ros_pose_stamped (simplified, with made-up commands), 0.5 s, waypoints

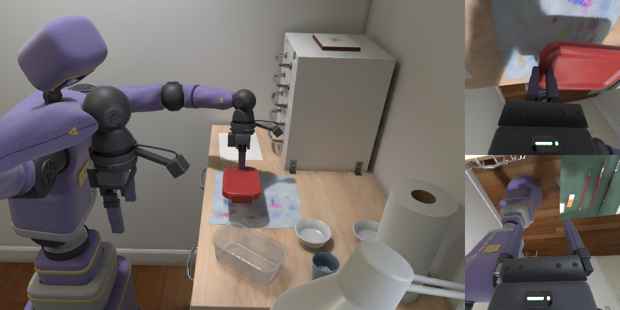R 275 -264 238, 0 0 -100, 0 -100 0, 68. L 481 133 76, 0 -26 -97, 0 -97 26, 11. Camera 445 -721 624, 1 85 -52, 100 0 3
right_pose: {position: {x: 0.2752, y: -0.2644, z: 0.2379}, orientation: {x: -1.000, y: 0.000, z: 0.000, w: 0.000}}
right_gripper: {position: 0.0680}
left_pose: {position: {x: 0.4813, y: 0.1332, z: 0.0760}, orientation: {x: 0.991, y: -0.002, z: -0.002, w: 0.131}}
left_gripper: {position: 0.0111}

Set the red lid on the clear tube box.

right_pose: {position: {x: 0.2751, y: -0.2644, z: 0.2379}, orientation: {x: -1.000, y: 0.001, z: 0.000, w: 0.000}}
left_pose: {position: {x: 0.4756, y: 0.1204, z: 0.0936}, orientation: {x: 0.991, y: 0.033, z: 0.002, w: 0.131}}
left_gripper: {position: 0.0000}
